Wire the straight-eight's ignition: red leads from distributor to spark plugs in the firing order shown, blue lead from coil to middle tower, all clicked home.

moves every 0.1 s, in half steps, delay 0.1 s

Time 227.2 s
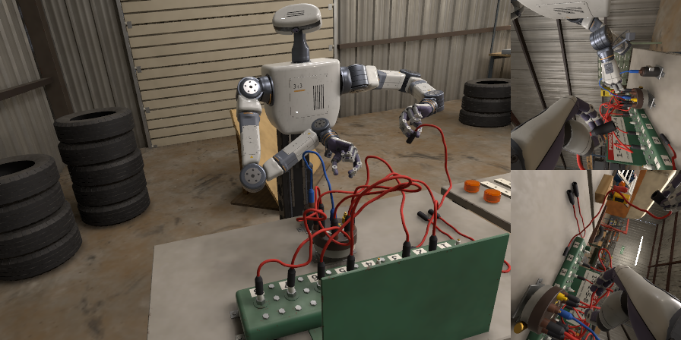C522 R562616515467542416593500463032t515524625i523571626m507570625r490540566l479539560e484625539 L628592539478552417591542502012t513467624i524440625m506439625r490457555l478458551e667570657

L500408548520508526500e475554513
L496408544520508526500e484554497
L493408544520506523500e492548485
L491408543520506523500e499540480
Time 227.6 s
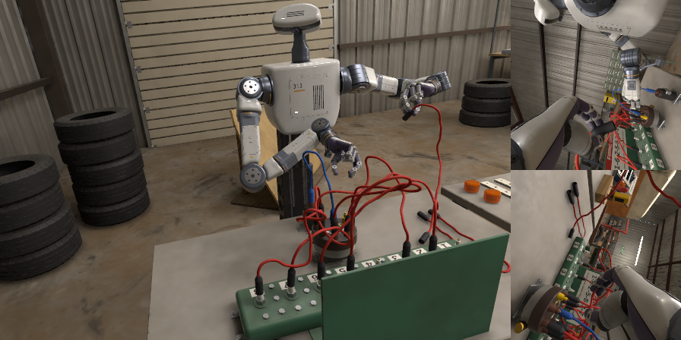C522 R562616515467542416593500463032t515524625i523571626m507570625r490540566l479539560e484625539 L628575549465559427583555505012t513467624i524440625m506439625r490457555l478458551e662579661

L490410545519506524500e504524477
L490410542519508524500e512506481
L491416540519508524500
L492430533515506519500
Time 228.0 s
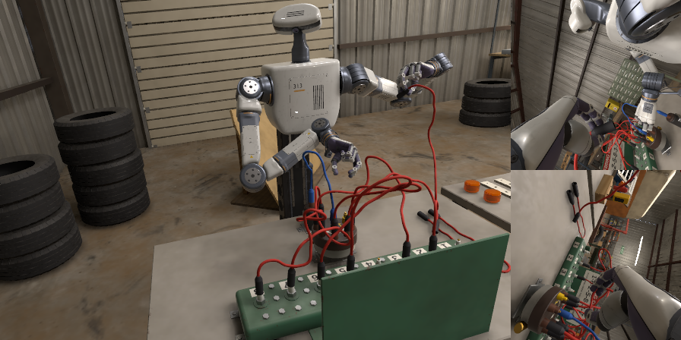C522 R562616515467542416593500463032t515524625i523571626m507570625r490540566l479539560e484625539 L626556559452562438573567510012t513467624i524440625m506439625r490457555l478458551e663584656

L494450524512504513500
L497472513506502508500
L499488504
hold
